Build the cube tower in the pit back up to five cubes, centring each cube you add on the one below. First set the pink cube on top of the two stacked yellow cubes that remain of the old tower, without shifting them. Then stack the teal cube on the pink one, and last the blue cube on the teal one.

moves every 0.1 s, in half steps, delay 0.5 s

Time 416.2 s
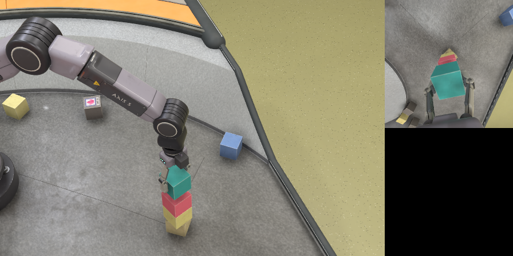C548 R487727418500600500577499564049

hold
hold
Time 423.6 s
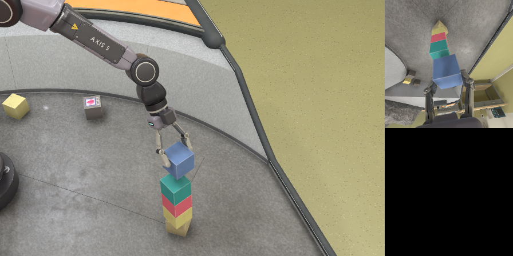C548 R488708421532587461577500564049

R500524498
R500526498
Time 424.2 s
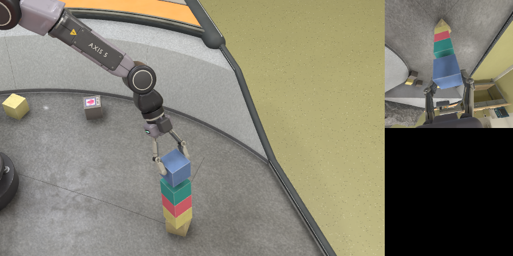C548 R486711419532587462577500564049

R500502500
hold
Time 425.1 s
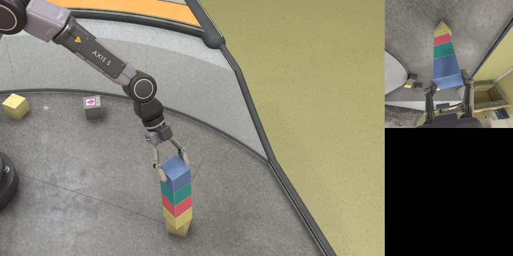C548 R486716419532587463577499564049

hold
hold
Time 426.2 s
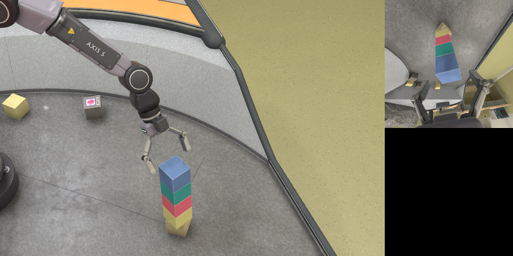C548 R484710422532587463577499564082

R478494504
hold
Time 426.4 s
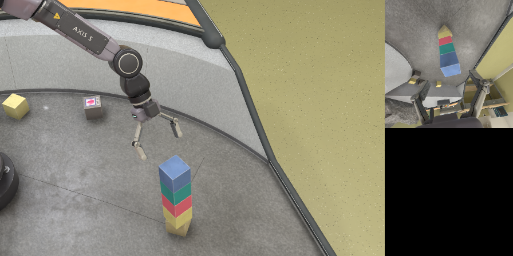C548 R479702425532587463577499564082

hold
hold
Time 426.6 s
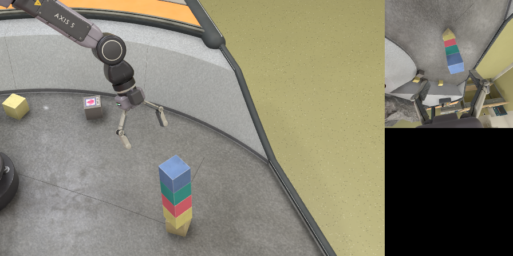C548 R471698428532587463577499564082

hold
hold
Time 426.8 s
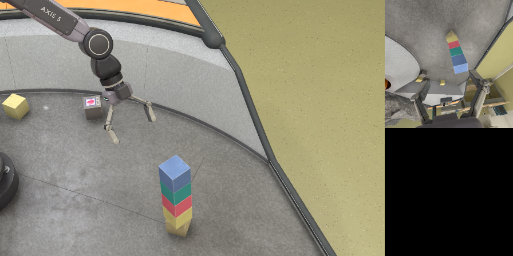C548 R466696429532587463577499564082

hold
hold
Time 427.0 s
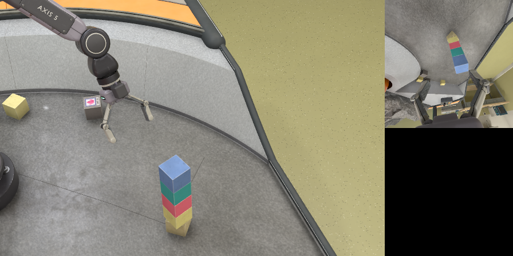C548 R465696429532587463577499564082

hold
hold
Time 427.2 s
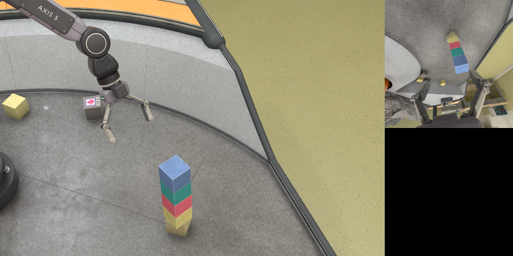C548 R465696429532587463577499564082

hold
hold
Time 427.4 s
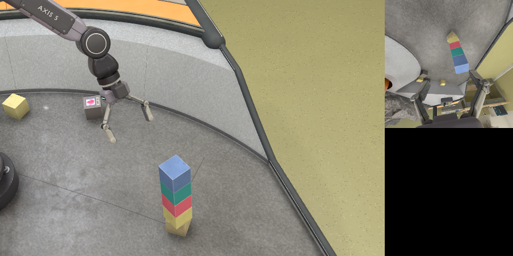C548 R465696429532587463577499564082

hold
hold
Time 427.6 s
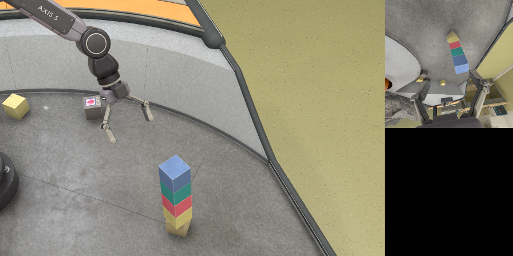C548 R465696429532587463577499564082

done
